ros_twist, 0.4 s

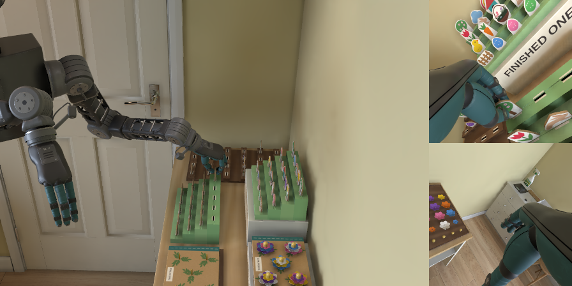R 611 69 463, 0 0 -100, 100 0 0, 96, tips 15 -12 123, 21 106 124, 4 106 125, -13 107 122. L 232 653 126, -16 22 -96, -48 -87 -12, 5, tips 15 -36 124, 24 -57 126, 6 -57 125, -10 -41 60. Base. Camera 1518 -62 1151, -74 41 -53, 48 88 1

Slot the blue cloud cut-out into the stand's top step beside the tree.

right_twist: {linear: {x: 0.000, y: 0.000, z: 0.000}, angular: {x: 0.00, y: 0.00, z: 0.00}}
right_gripper: {position: 0.096}
right_thumb: {thumb_x: 0.000, thumb_y: 0.000, thumb_z: 0.000}
right_index: {index_x: 0.000, index_y: 0.000, index_z: 0.000}
right_middle: {middle_x: 0.000, middle_y: 0.000, middle_z: 0.000}
right_ring: {ring_x: 0.000, ring_y: 0.000, ring_z: 0.000}
left_twist: {linear: {x: -0.007, y: -0.003, z: 0.061}, angular: {x: 0.00, y: 0.00, z: 0.00}}
left_gripper: {position: 0.015}
left_thumb: {thumb_x: 0.000, thumb_y: 0.014, thumb_z: 0.002}
left_index: {index_x: 0.000, index_y: -0.011, index_z: 0.000}
left_middle: {middle_x: 0.000, middle_y: -0.015, middle_z: 0.002}
left_ring: {ring_x: -0.001, ring_y: -0.001, ring_z: 0.010}
cmd_vel: {linear: {x: 0.000, y: 0.000}, angular: {z: 0.000}}
